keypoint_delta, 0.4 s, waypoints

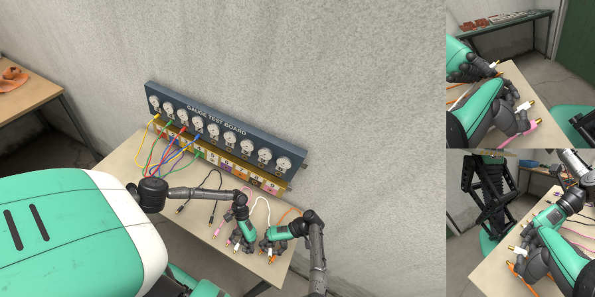R 260 921 236, -14 88 -45, -96 0 28, 2, tips 17 35 105, 19 59 107, 6 45 62, -10 43 56, -22 42 51. L 145 962 265, -30 89 -34, -79 -3 61, 16, tips 19 -25 106, 17 -68 108, 7 -44 74, -10 -40 66, -22 -39 59. Base. Camera 967, 7 77 63, 100 -8 0

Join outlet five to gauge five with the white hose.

R501500501496501501504501498t504521488i504480487m500500500r500500500l500499501 L494512502509500492502498497t493497499i500499500m500500500r500499500l500499500 B500500500
